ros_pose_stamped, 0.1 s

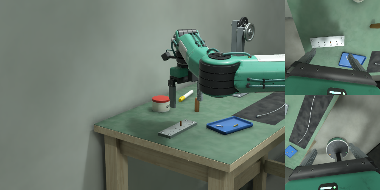R 577 25 311, 0 0 -100, 0 -100 0, 110. L 460 661 103, -1 -1 -100, 50 -86 0, 110. Camera -1054 969 599, 95 -10 -29, -11 -99 -1
right_pose: {position: {x: 0.5772, y: 0.0249, z: 0.3108}, orientation: {x: 1.000, y: 0.000, z: -0.001, w: 0.001}}
right_gripper: {position: 0.1100}
left_pose: {position: {x: 0.4602, y: 0.6606, z: 0.1032}, orientation: {x: 0.965, y: 0.261, z: -0.008, w: 0.002}}
left_gripper: {position: 0.1100}

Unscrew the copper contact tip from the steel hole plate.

right_pose: {position: {x: 0.5774, y: 0.0248, z: 0.3109}, orientation: {x: 1.000, y: 0.000, z: -0.001, w: 0.000}}
left_pose: {position: {x: 0.4661, y: 0.6746, z: 0.0786}, orientation: {x: 0.981, y: 0.193, z: -0.005, w: -0.001}}
